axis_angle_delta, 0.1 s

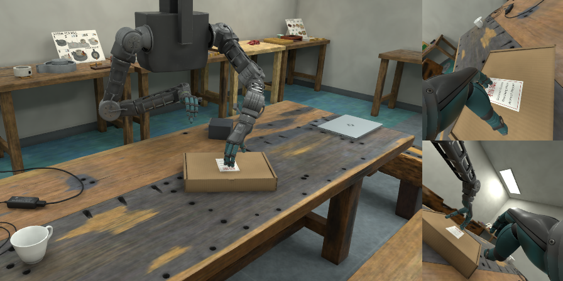R 337 -94 173, 66 -33 -67, 66 -17 73, 40, tips 14 19 124, 21 74 125, 3 75 125, -13 75 122. L 613 -64 89, -6 13 -99, -31 94 15, 96, tips 15 10 124, 21 -104 125, 4 -104 125, -13 -105 121. Base. Camera 1699 -916 711, -77 52 -38, 55 83 3

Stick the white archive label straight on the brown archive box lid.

right position: 0.0 0.0 0.0; gripper: 4.1; thumb: 0.0 0.0 0.0; index: 0.0 0.0 0.0; middle: 0.0 0.0 0.0; ring: 0.0 0.0 0.0
left position: 0.4 -0.2 -0.4; rotation: 0.06 0.01 1.00 0.8; gripper: 9.6; thumb: 0.0 -0.1 0.0; index: 0.0 0.1 0.0; middle: 0.0 0.0 0.0; ring: 0.0 0.0 0.0
base: 0.0 0.0 0.0
